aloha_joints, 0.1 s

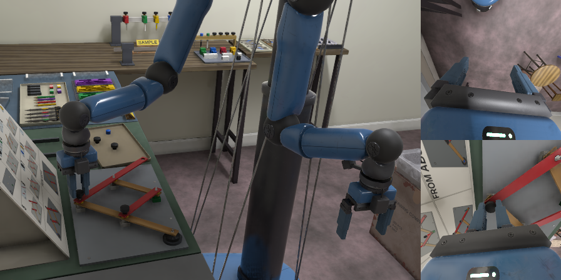R joints -18 24 68 0 -92 -70, 557 -58 871, 0 0 -100, -100 3 0, 24. L joints 90 -10 123 0 -113 -20, 80 498 938, 0 0 -100, -94 34 0, 94. Torso joints 771. Base. Camera 925 1015 1604, -53 -72 -45, -82 56 7
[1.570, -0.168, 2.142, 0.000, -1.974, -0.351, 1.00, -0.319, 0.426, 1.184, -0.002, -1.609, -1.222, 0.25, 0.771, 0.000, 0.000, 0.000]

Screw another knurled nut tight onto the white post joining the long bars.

[1.570, -0.168, 2.143, 0.000, -1.974, -0.351, 1.00, -0.320, 0.424, 1.185, -0.002, -1.610, -0.785, 0.18, 0.771, 0.000, 0.000, 0.000]
